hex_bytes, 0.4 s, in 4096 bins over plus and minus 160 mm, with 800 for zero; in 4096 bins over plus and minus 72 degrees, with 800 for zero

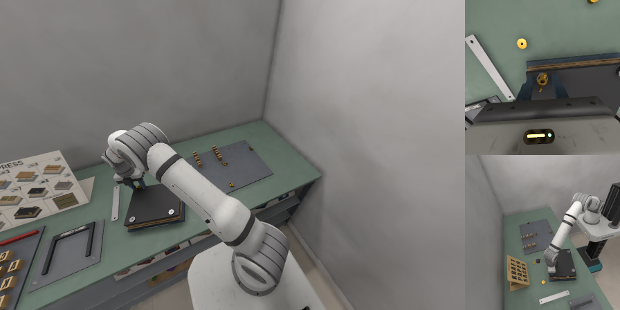R -484 686 445, 1 100 0, 98 -1 19, 38. Base. Camera 1644, 0 71 70, 100 0 0

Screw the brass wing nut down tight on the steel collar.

7FC7FD805800800800FB9800800800
